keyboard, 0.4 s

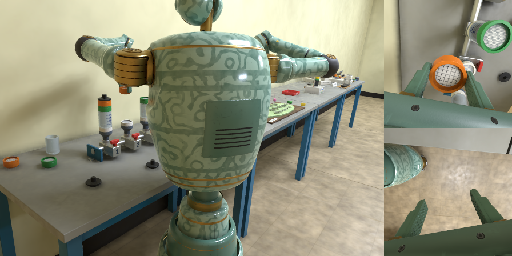R 323 225 1387, 0 100 0, 34 0 94, 73. L -307 273 1429, 0 100 0, 76 -1 -65, 55. Base. Camera 542, 2 30 95, 100 -5 0

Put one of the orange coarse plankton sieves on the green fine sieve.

L> d78 f4 w2 q5 x4
